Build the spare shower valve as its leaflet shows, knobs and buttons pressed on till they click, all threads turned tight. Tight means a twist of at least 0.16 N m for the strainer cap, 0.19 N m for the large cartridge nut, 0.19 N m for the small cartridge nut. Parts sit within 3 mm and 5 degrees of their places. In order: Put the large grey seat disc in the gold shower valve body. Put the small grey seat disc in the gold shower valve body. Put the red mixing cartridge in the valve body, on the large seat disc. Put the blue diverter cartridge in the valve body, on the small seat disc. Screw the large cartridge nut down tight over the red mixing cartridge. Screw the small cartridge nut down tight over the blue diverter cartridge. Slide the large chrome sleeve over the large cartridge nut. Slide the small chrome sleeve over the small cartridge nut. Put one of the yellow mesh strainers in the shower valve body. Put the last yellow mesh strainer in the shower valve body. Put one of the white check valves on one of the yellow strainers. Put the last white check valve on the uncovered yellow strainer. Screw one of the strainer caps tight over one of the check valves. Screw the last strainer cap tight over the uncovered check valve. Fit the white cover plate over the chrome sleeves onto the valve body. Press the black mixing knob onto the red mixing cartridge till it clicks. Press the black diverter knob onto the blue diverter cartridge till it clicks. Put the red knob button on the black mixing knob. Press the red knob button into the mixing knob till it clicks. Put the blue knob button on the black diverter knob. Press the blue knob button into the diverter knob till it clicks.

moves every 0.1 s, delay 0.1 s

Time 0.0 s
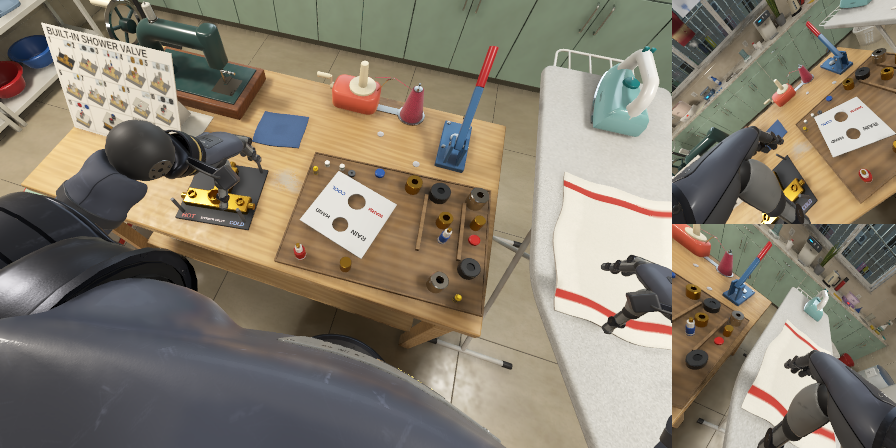C564 R624645283500600500539500592096t515488623i521606624m504606625r487607622l472604602e583627196 L455630336500600500461500408096t515512623i521394624m504394625r487393622l472396602e389608262 E523564

hold
E509497
E531489
E562479
E595467
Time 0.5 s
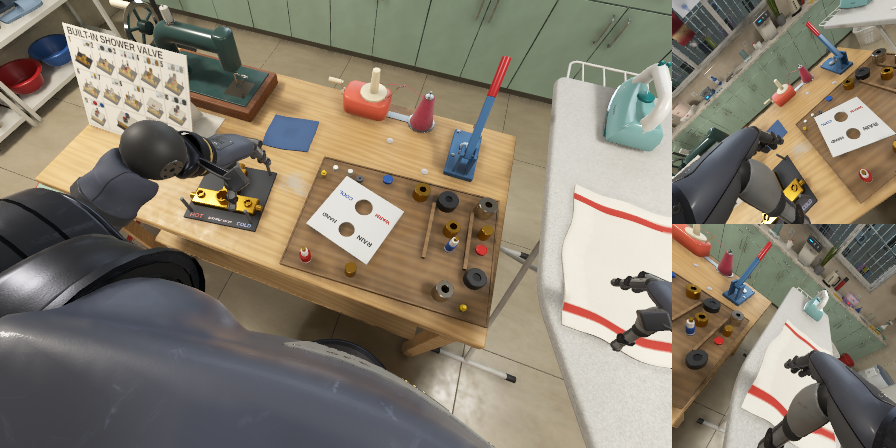C563 R626645278500600500542500591096t515488623i521606624m504606625r487607622l472604602e581628192 L459630338500600500458500409096t515512623i521394624m504394625r487393622l472396602e390608267 E525563

E622458
E638452
E642451
E634454
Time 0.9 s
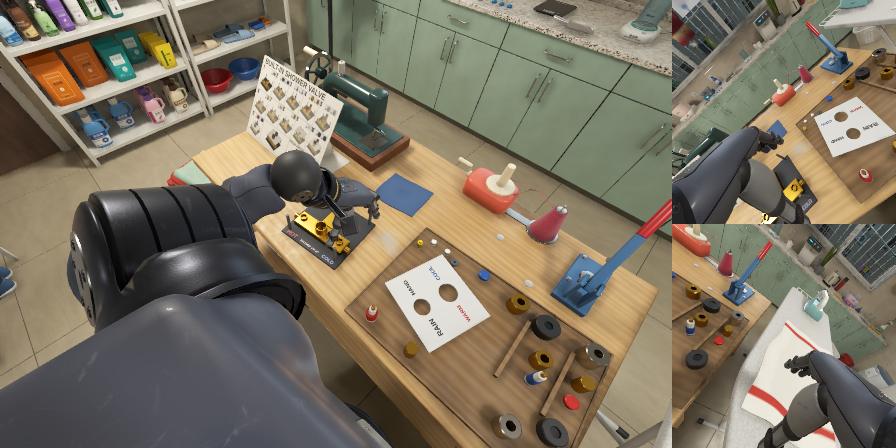C552 R630648205500600500583500555096t515488623i521606624m504606625r487607622l472604602e547631155 L518633343500600500417500445096t515512623i521394624m504394625r487393622l472396602e422611318 E556552

E613462
E582472
hold
hold
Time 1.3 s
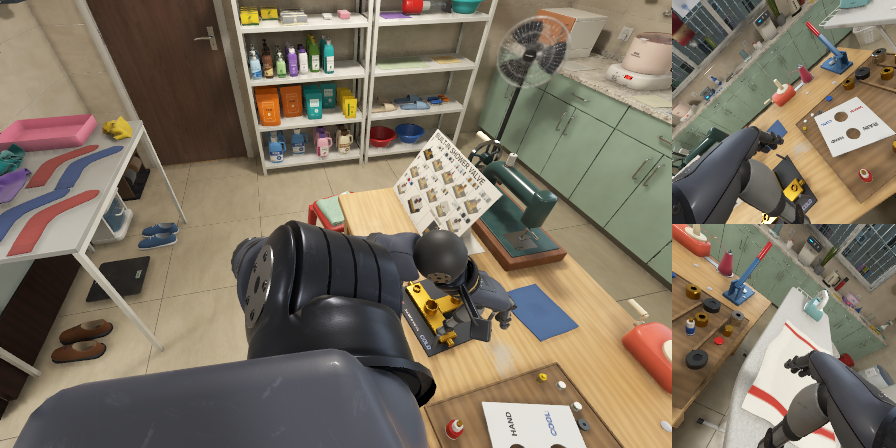C543 R603651148500600500599500511096t515488623i521606624m504606625r487607622l472604602e507633141 L566636322500600500401500488096t515512623i521394624m504394625r487393622l472396602e469614343 E583543

hold
hold
hold
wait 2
R499492500500502500500 L495496514500498500500
